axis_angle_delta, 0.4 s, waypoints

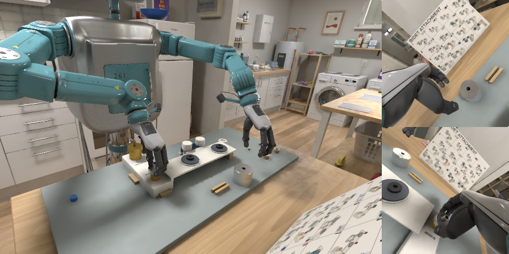R 475 -135 87, 3 0 -100, 99 -16 3, 32, tips 15 21 125, 24 69 126, 6 69 125. L 640 133 126, 2 0 -100, -97 26 -2, 52, tips 15 -13 125, 24 -80 126, 6 -80 125. Base. Camera 898 -439 436, -63 67 -39, 71 70 5

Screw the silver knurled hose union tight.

right position: 0.0 0.0 -0.1; rotation: 0.00 0.01 -1.00 45.7; gripper: 1.8; thumb: 0.3 1.8 -0.4; index: -0.1 -1.0 -0.2; middle: 0.0 -0.6 -0.2
left position: 0.0 0.0 -0.1; gripper: 5.2; thumb: 0.0 0.0 0.0; index: 0.0 0.0 0.0; middle: 0.0 0.0 0.0
base: 0.0 0.0 0.0
